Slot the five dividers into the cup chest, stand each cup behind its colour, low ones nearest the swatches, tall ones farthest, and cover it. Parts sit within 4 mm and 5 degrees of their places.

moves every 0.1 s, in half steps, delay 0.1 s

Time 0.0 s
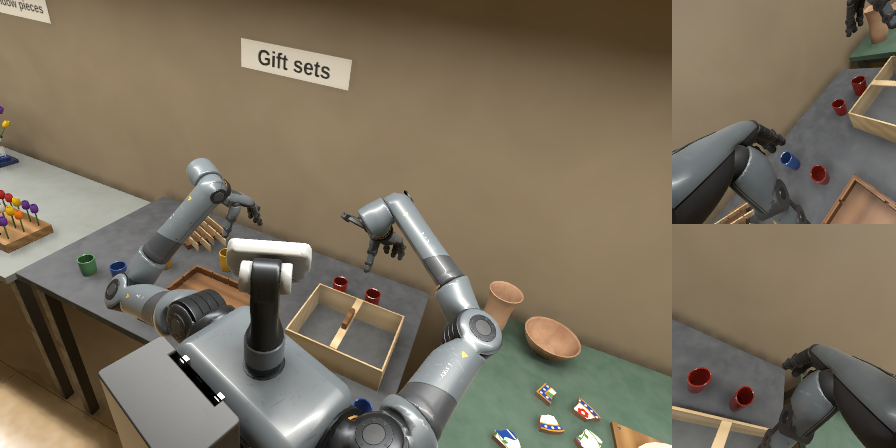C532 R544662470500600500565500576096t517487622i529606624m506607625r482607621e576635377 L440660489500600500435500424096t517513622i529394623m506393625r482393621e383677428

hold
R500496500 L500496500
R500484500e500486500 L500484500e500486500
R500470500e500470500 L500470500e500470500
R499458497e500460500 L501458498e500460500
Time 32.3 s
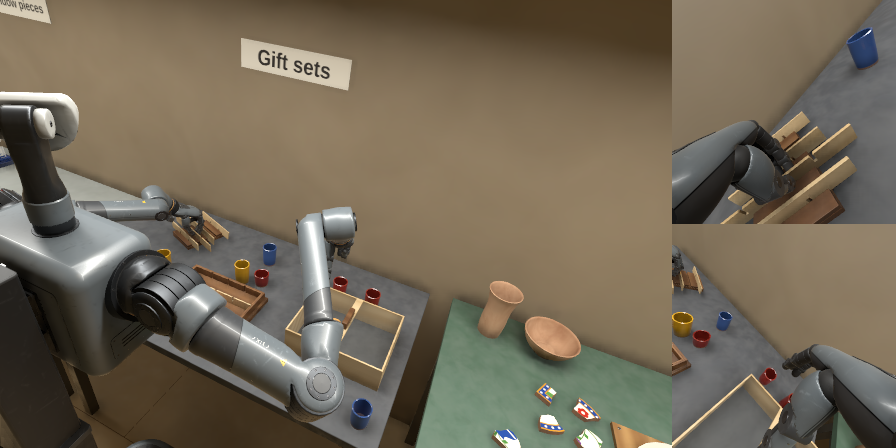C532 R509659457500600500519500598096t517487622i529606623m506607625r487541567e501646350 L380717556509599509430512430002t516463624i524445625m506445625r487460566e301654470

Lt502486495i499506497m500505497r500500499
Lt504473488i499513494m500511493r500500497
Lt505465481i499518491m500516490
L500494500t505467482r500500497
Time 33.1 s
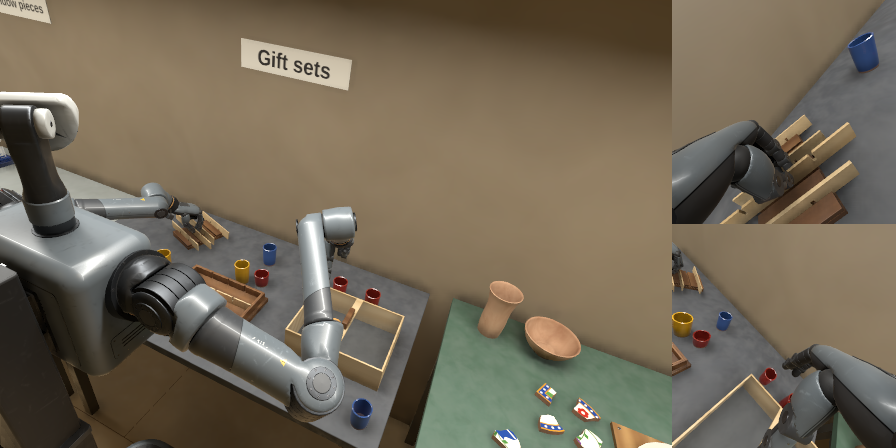C532 R509659457500600500519500598096t517487622i529606623m506607625r487541567e501646350 L381710556509599509430512430000t516460623i524446625m506446624r487459561e299651471

L519434451500494500500r500499497
L533450420500492500500
L542478398500490500500
L546498386500488500500r500499498
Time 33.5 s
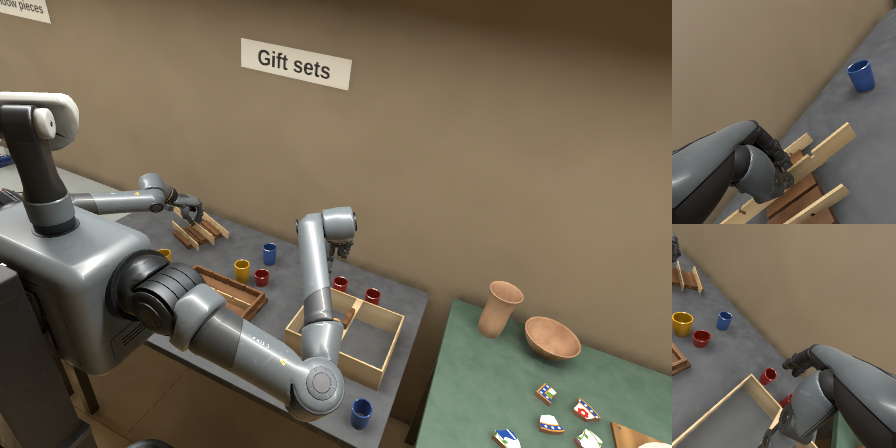C532 R509659457500600500519500598096t517487622i529606623m506607625r487541567e501646350 L385700544508599510433513427000t516460623i524446625m506446624r487459558e293652466

L549502384500486500500e496538469
L551502385501486498500e505540473
L551504385499488497500e516546474
L550504386498488499500
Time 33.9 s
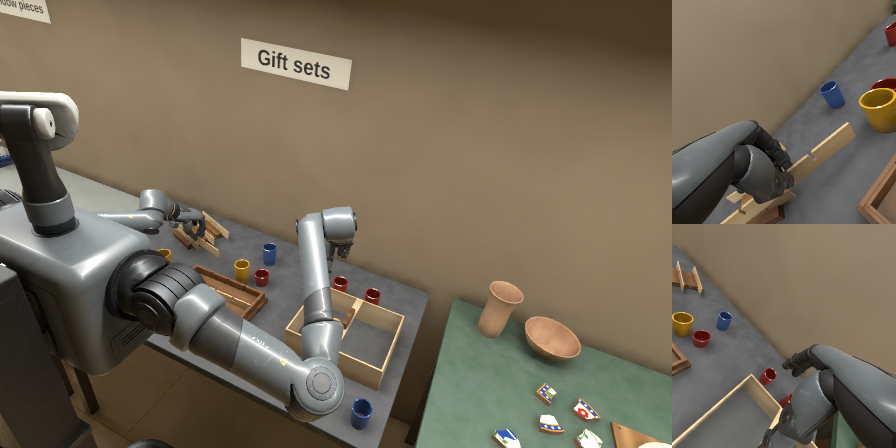C532 R509659457500600500519500598096t517487622i529606623m506607625r487541567e501646350 L396700518508599511441514420000t516460623i524446625m506446624r486458556e294661459

L553502390500488500500
L557502390500488500500
L561502392500488500500
L559502391500488500500e569548484
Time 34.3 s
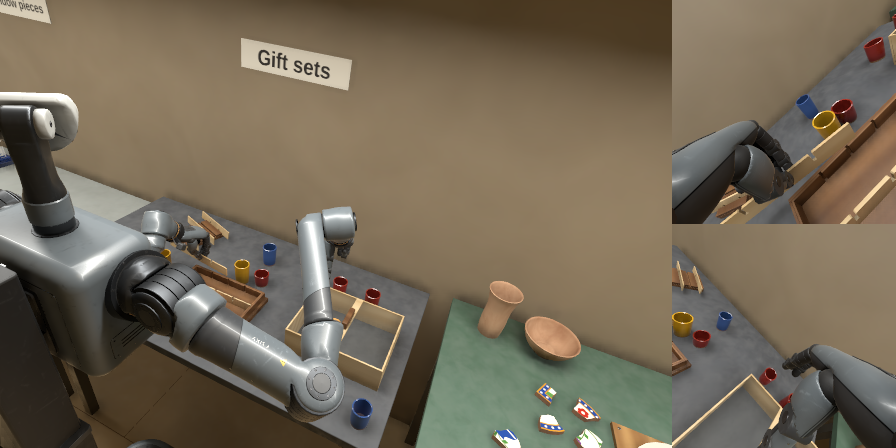C532 R509659457500600500519500598096t517487622i529606623m506607625r487541567e501646350 L407700494507599511449514415000t516460623i524446625m506446624r486458556e305673455

L556502389500488500500e572544483
L546502398500490500500
L530502416500490500500
L515504436500492500500
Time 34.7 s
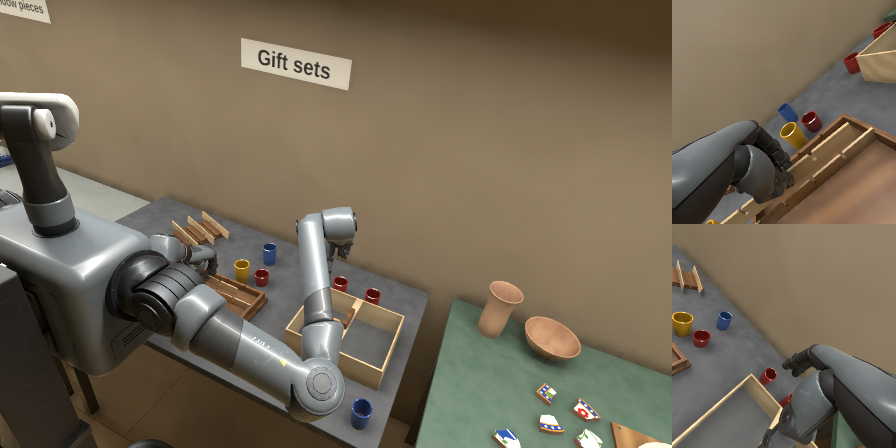C532 R510659457500600500519500598096t517487622i529606623m506607625r487541567e501646350 L418700472507599512457514411000t516460623i524446625m506446624r486458556e319682450

L504506453
L500510466
L499514472
L499520479
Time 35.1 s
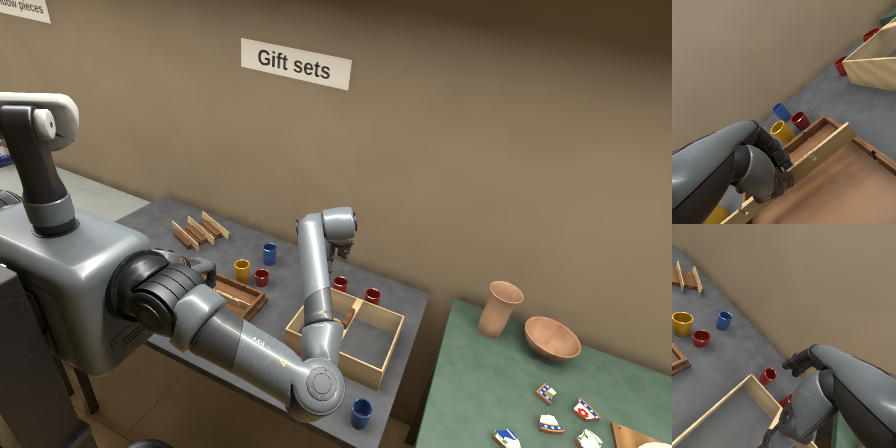C532 R509659457500600500519500598096t517487622i529606623m506607625r487541567e501646350 L419701462506599513460514410000t516460623i524446625m506446624r486458556e321684446

L499522488
L500520496
hold
hold
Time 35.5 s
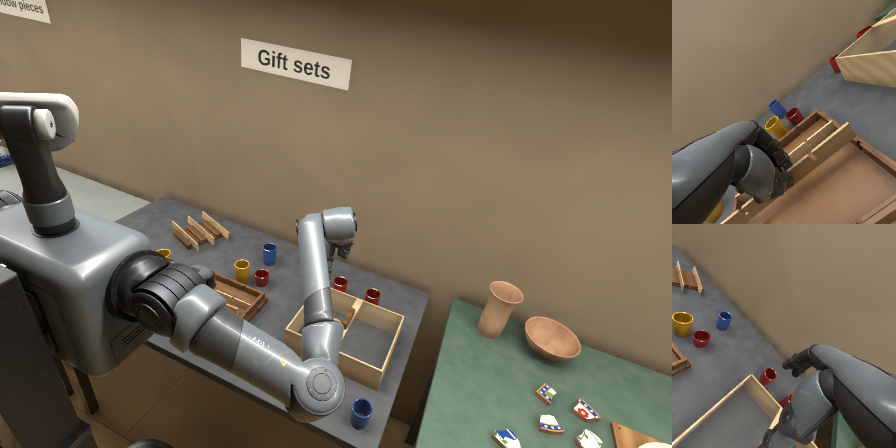C532 R509659457500600500519500598096t517487622i529606623m506607625r487541567e501646350 L419706459506599512459514410000t516460623i524446625m506446624r486458556e320685445

hold
L500504500499500502500t506468484i498520490r500499500e501496507
L502510501496500503500
L501512503
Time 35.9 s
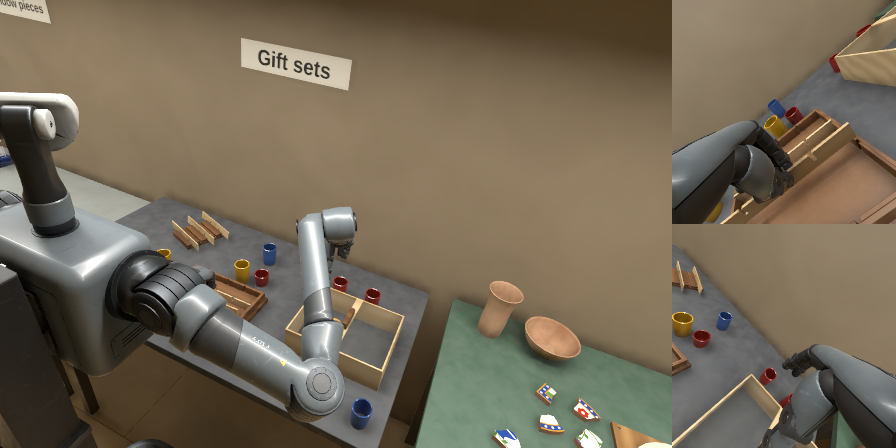C532 R509659457500600500519500598096t517487622i529606623m506607625r487541567e501646350 L419706459505599512459513410000t516460623i524446625m506446624r486457556e320684446

L500510500
L498510499
L498510499
hold
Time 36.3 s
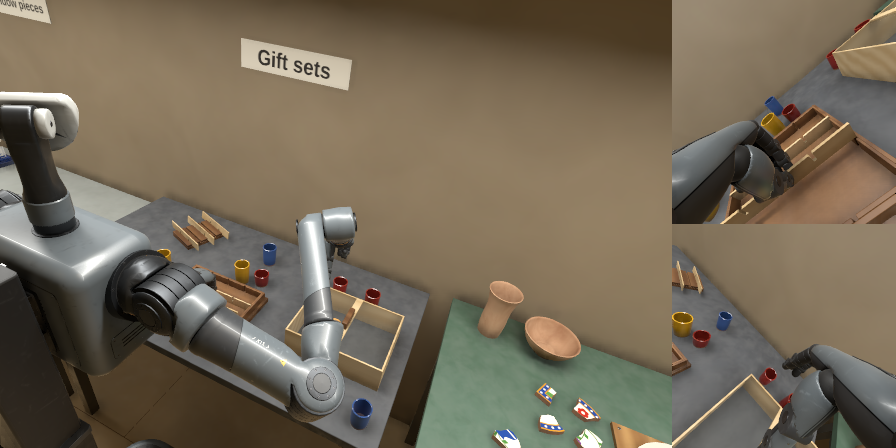C532 R509659457500600500519500598096t517487622i529606623m506607625r487541567e501646350 L420709460505599511459512409000t516460623i524446624m506446624r486457556e320684445

hold
hold
L500506500
L500514500
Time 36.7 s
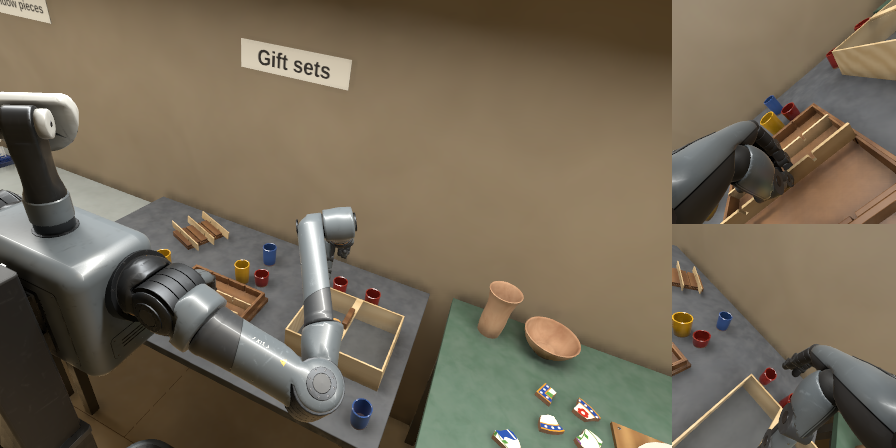C532 R509659457500600500519500598096t517487622i529606623m506607625r487541567e501646350 L420710460505599511459512409000t516460623i524446624m506446624r486457556e319684445

L500518500
L500518500
L500516500
L500514500
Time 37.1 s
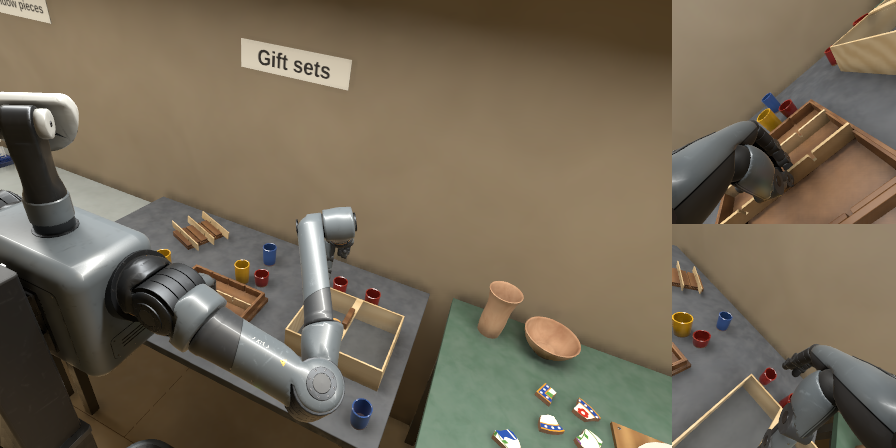C532 R509659457500600500519500598096t517487622i529606623m506607625r487541567e501646350 L420713460505599511459512409000t516460623i524446624m506446624r486457556e319685444

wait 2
L500500500
hold
Lt504475489i499516493m500512494
L500502500t501491497i500505498m500504498
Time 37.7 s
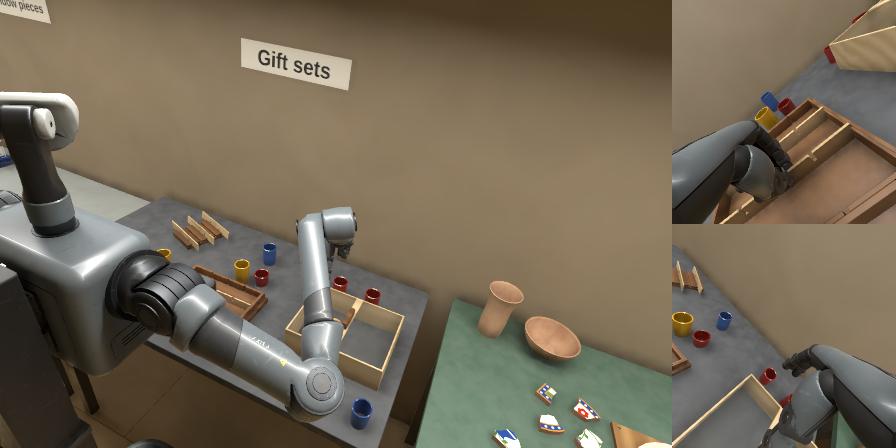C532 R509659457500600500519500598096t517487622i529606623m506607625r487541567e501646350 L420715460505599511459512409000t516460623i524446625m506446624r486457556e318685444

Lt500501500i500499500m500499500
Lt500501500i500499500m500499500
Lt500501500i500498500m500498500
L500502500t500502500i500498500m500498500
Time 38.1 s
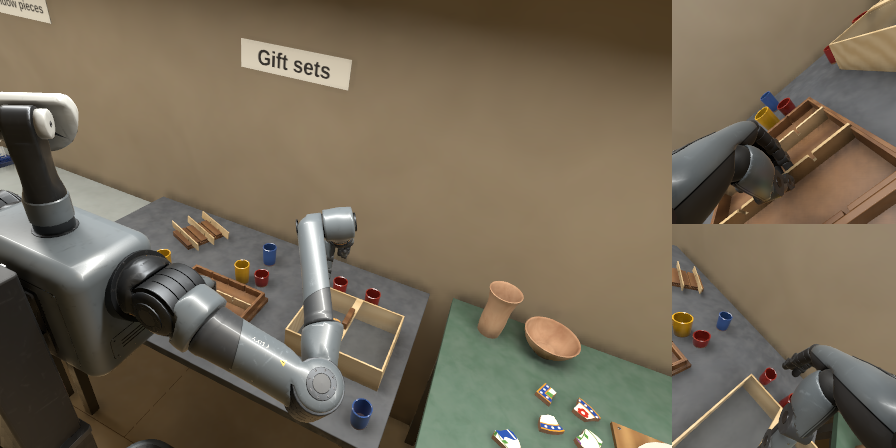C532 R509659457500600500519500598096t517487622i529606623m506607625r487541567e501646350 L420715460505599511459512409003t516463623i524444625m506444624r486457556e318685444

L500498500t500504500i500496500m500496500r500501502
L500480500t501504500r500501505
L498462508500502500500r500501505
L492454537500504500500r500501505e493486526
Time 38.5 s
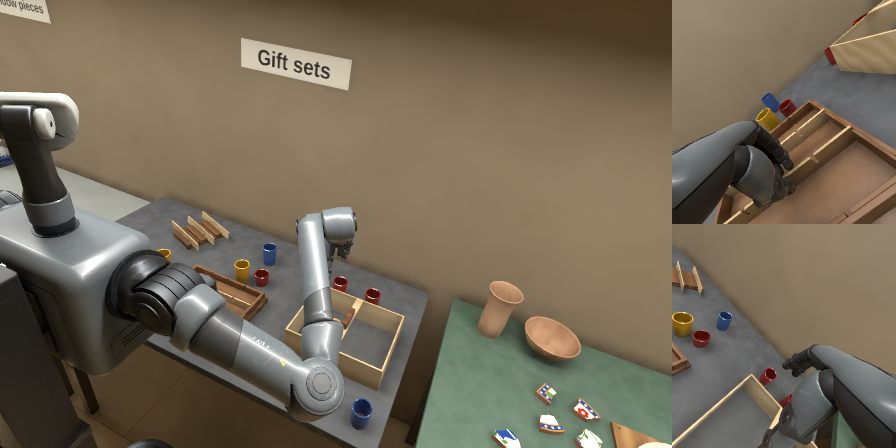C532 R509659457500600500519500598096t517487622i529606623m506607625r487541567e501646350 L419710461505599511458512410011t517467623i525440625m506440624r487458561e319684445

L484456570500506500500r500501505e480476539
L478474599500508500500r500501504e464466542
L475490618500510500500r500501503
L471498625500510500500
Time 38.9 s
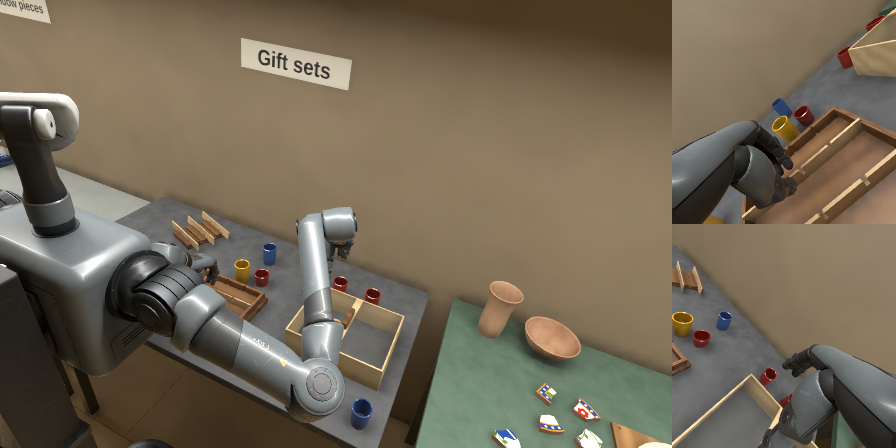C532 R509659457500600500519500598096t517487622i529606623m506607625r487541567e501646350 L415705483506599510452512413011t517467623i525440625m506440624r487460566e312678453

L470500627500512500500
L471500625500512500500
L471498625500510500500e476454537
L472498627503510499500e484454539
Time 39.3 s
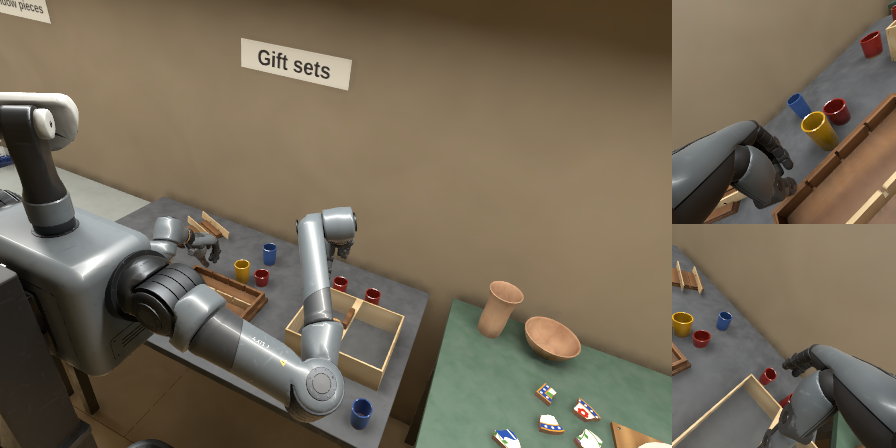C532 R509659457500600500519500598096t517487622i529606623m506607625r487541567e501646350 L409706507506599509446511417011t517467623i525440625m506440624r487460566e305668461

L472500627503510499500e492458537
L471500625500510500500
L472498623500510500500
L472498623500510500500
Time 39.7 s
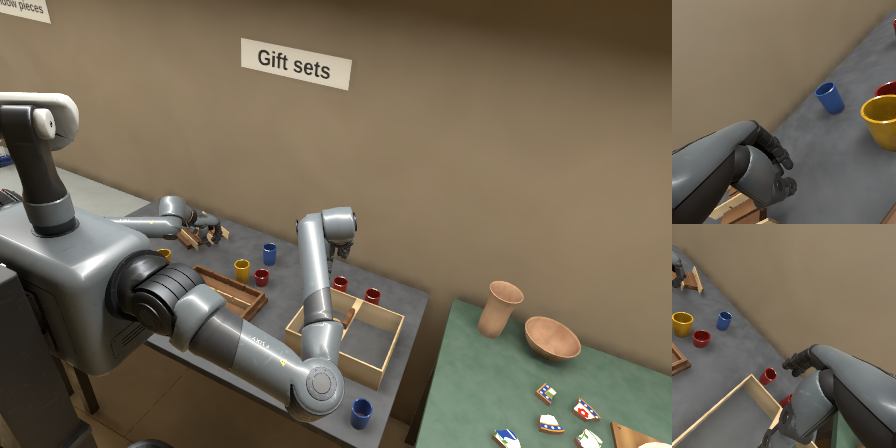C532 R509659457500600500519500598096t517487622i529606623m506607625r487541567e501646350 L404706534507599509439512421011t517467623i525440625m506440624r487460566e305659469

L472502623500512500500
L471502625500512500500
L471502620500510500500
L476506607503510499500
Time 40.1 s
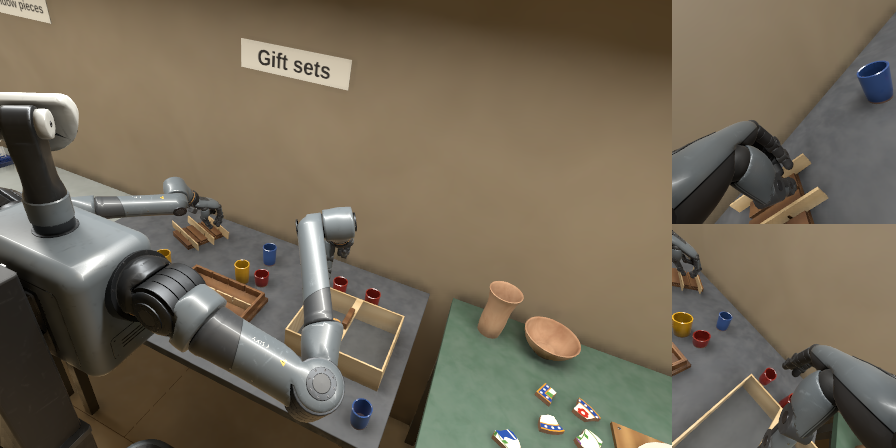C532 R509659457500600500519500598096t517487622i529606623m506607625r487541567e501646350 L397706561508599508433511427011t517467623i525440625m506440624r487460566e313651478

L481512587503508499500
L487522554
L494528524499502502500
L499520506
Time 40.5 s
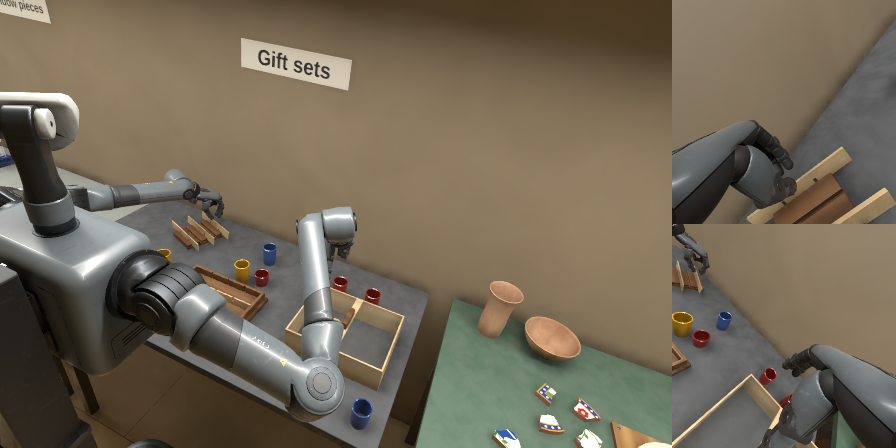C532 R510659457500600500519500598096t517487622i529606623m506607625r487541567e501646350 L395710575509599508430512429011t517467623i525440625m506440624r487460566e323648482

hold
L498502499502500501500
hold
L501504498t500503500i500497500m500497500
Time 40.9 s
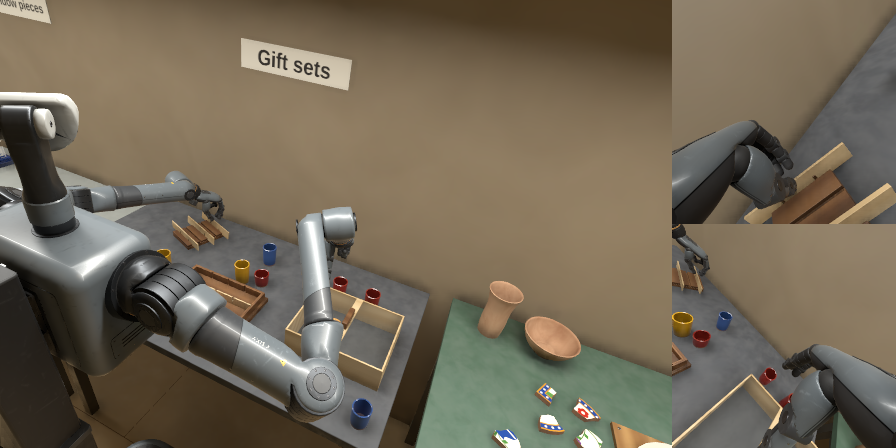C532 R509659457500600500519500598096t517487622i529606623m506607625r487541567e501646350 L395711575509599509430512430011t517467623i525440625m506440624r487460566e324649482

L501514498t500504500i500496500m500496500
L500526500500502500500
L500530500
L502526501
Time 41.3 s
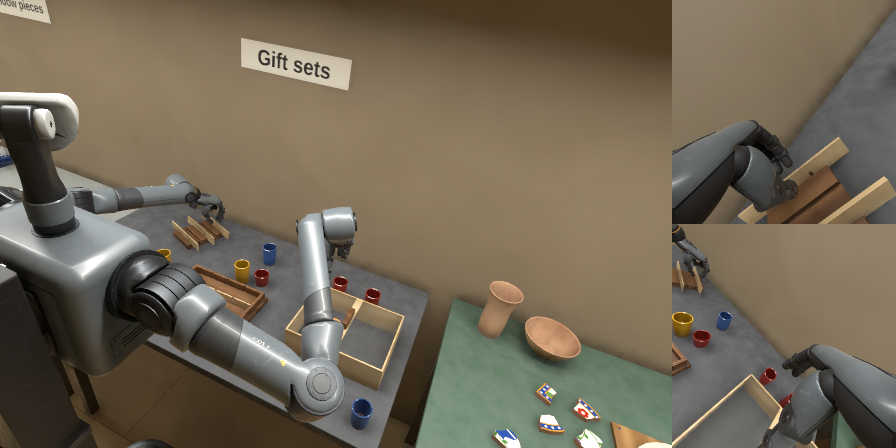C532 R509659457500600500519500598096t517487622i529606623m506607625r487541567e501646350 L395715575509599509429513430018t517471623i525436625m506436624r487460566e326650482

L500516500
hold
hold
Lt500498500i500504500m500503500
Lt500496500i499506500m500505500
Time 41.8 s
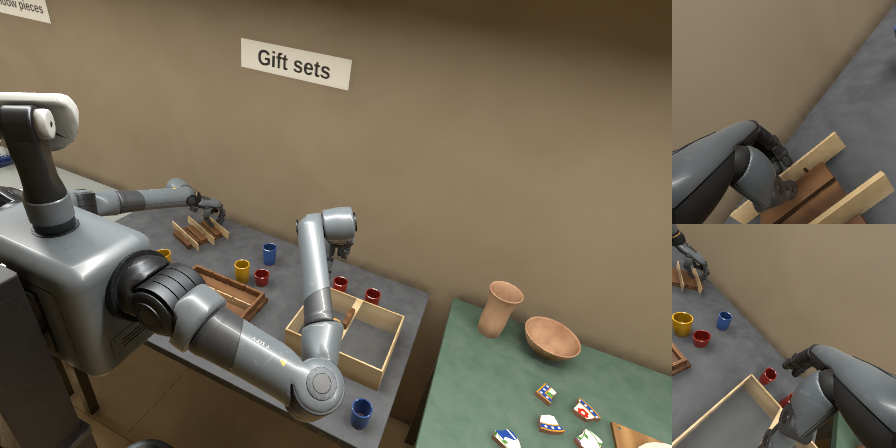C532 R509659457500600500519500598096t517487622i529606623m506607625r487541567e501646350 L395718575509599509429512430018t517470623i525437625m506436625r487460566e327651482

Lt500496500i499506500m500505500
Lt500496500i499506500m500505500
Lt500496500i499506499m500505500
Li499506499m500505500
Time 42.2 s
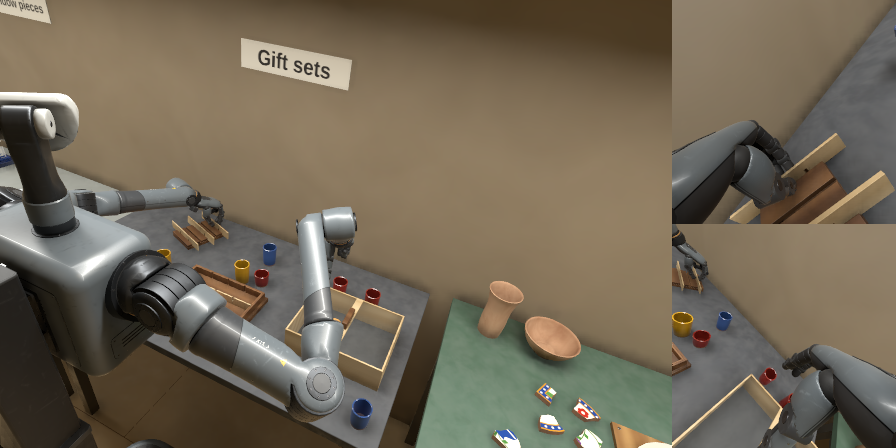C532 R509659457500600500519500598096t517487622i529606623m506607625r487541567e501646350 L395718575509599509429512430005t517465623i524445625m506443625r487460566e327651482

Lt500496500m500505500
Lt500495499m500502499
Lt502481493i499509496m500507495r500500498
Lt504469485i499515493m500513492r500500497
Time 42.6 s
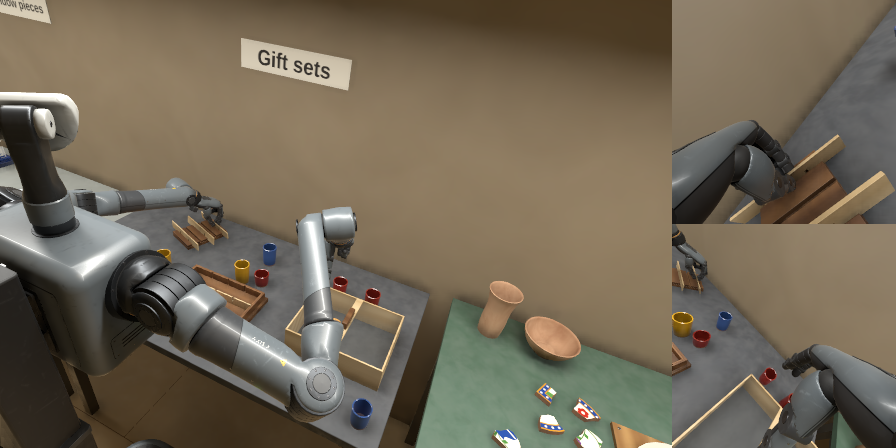C532 R509659457500600500519500598096t517487622i529606623m506607625r487541567e501646350 L395718575509599509429512430000t517462623i524447624m506447624r487460565e327651482

L500498500t505467482i499518491m500515491
L500488500t505467483i498519491m500516491r500500497
L500474500r500500497e488486505
L500456500e480478508
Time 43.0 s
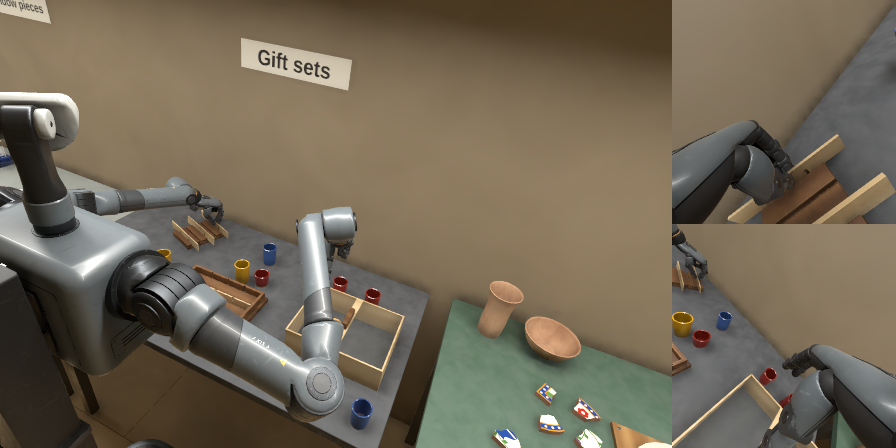C532 R509659457500600500519500598096t517487622i529606623m506607625r487541567e501646350 L395714575509599509429513430000t516461623i524447624m506447624r487460561e326649482

L501442494r500500497
L508430472500504500500
L516426447500512500500
L527452415498526499500t506468483r500499498
